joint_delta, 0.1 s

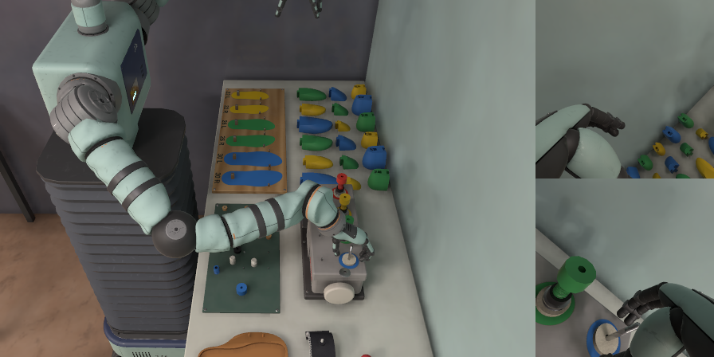R joints 42 48 -37 77 58 -72 60, 595 -330 982, 0 0 -100, 99 -16 1, 44, tips 13 11 104, 20 68 106, 6 68 105. L joints 112 66 -75 106 118 -100 97, 471 143 1347, 0 0 -100, -100 0 0, 81, tips 13 10 103, 18 -89 104, 3 -90 105. Torso joints 379. Base. Camera 411 -997 1873, -1 72 -70, 100 1 0

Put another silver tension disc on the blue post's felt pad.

R508510507517518474509499t500501500i500500500m500500500 B500500500
